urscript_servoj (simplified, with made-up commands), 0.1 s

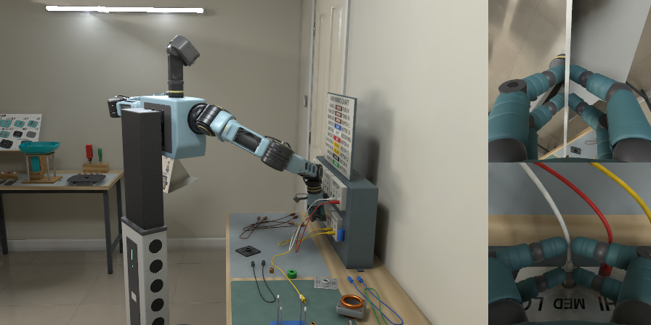R joints 47 56 -69 79 -116 67 148, 499 -380 89, 9 -6 -99, 56 83 0, 3, tips 19 -10 108, 19 9 108, -19 10 108, -19 -12 108. L joints 93 111 -85 113 -87 113 2, 249 518 360, -25 0 -97, 97 0 -25, 0, tips 19 4 129, 19 -9 129, -19 -9 130, -19 3 129. Torso joints 843. Base. Camera -797 -1581 713, 59 78 -21, 80 -60 1
right: servoj([0.8169, 0.9826, -1.2032, 1.3847, -2.0199, 1.1657, 2.5863])
right: rq_move(248)
right: set_thumb([0.019, -0.010, 0.108])
right: set_index([0.019, 0.009, 0.108])
right: set_middle([-0.019, 0.010, 0.108])
right: set_ring([-0.019, -0.012, 0.108])
left: servoj([1.6248, 1.9332, -1.4765, 1.9719, -1.5187, 1.9650, 0.0395])
left: rq_move(255)
left: set_thumb([0.019, 0.004, 0.129])
left: set_index([0.019, -0.009, 0.129])
left: set_middle([-0.019, -0.009, 0.130])
left: set_ring([-0.019, 0.003, 0.129])
set_torso([0.843])
set_base([0.000, 0.000, 0.0000])

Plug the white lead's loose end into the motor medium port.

right: servoj([0.8238, 1.0246, -1.1938, 1.4628, -2.0131, 1.1998, 2.6157])
right: rq_move(214)
right: set_thumb([0.019, -0.017, 0.109])
right: set_index([0.019, 0.018, 0.109])
right: set_middle([-0.019, 0.018, 0.109])
right: set_ring([-0.019, -0.017, 0.110])
left: servoj([1.6257, 1.9365, -1.4738, 1.9764, -1.5196, 1.9678, 0.0408])
left: set_thumb([0.019, -0.014, 0.118])
left: set_index([0.018, 0.024, 0.105])
left: set_middle([-0.018, 0.029, 0.097])
left: set_ring([-0.018, -0.031, 0.101])
